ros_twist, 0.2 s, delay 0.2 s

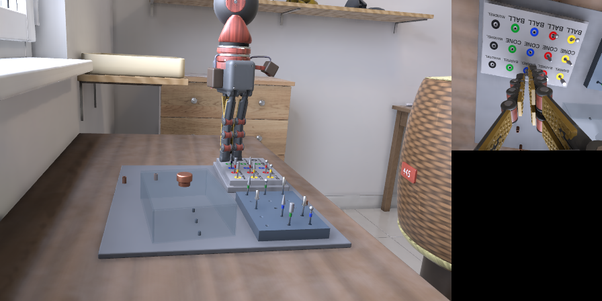R 557 -11 66, -1 -1 -100, -44 90 0, 5. Camera 546 726 251, 2 -97 -24, -100 -4 6

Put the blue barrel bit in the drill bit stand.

twist: {linear: {x: 0.002, y: -0.001, z: -0.001}, angular: {x: 0.00, y: 0.00, z: 0.00}}
gripper: {position: 0.020}
